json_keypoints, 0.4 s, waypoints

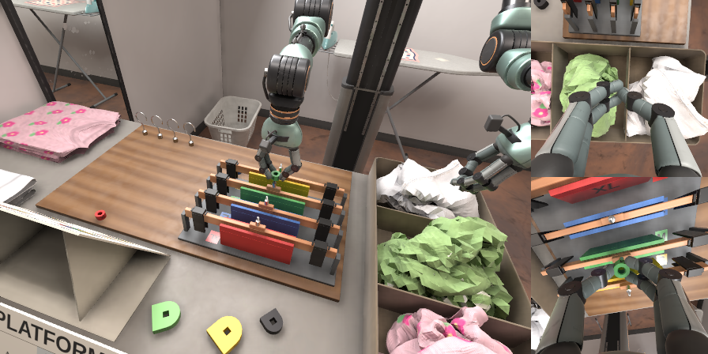R 615 -202 976, 0 0 -100, -17 -99 0, 12, tips 0 -15 146, 12 15 147, -12 14 146. L 587 181 1046, 1 -42 -91, -100 0 -1, 0, tips 0 6 144, 12 -3 146, -12 -3 146. Base. Camera 1125 -103 1397, -74 -18 -64, -29 95 6
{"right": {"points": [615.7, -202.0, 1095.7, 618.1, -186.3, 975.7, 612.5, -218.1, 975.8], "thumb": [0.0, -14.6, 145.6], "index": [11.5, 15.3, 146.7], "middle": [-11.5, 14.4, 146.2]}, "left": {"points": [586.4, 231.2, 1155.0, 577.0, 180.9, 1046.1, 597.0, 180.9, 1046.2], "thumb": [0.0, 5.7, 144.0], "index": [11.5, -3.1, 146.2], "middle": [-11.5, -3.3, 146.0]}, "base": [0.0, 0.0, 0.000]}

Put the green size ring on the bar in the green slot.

{"right": {"points": [614.9, -202.6, 1095.0, 616.6, -192.9, 975.0, 613.1, -212.8, 975.0], "thumb": [0.0, -5.2, 142.3], "index": [11.5, 7.7, 144.0], "middle": [-11.5, 7.4, 144.0]}, "left": {"points": [586.8, 231.4, 1155.2, 576.5, 180.8, 1046.5, 596.5, 180.9, 1046.4], "thumb": [0.0, 5.4, 143.5], "index": [11.5, -3.0, 145.9], "middle": [-11.5, -3.1, 145.7]}, "base": [0.3, -0.3, 0.000]}
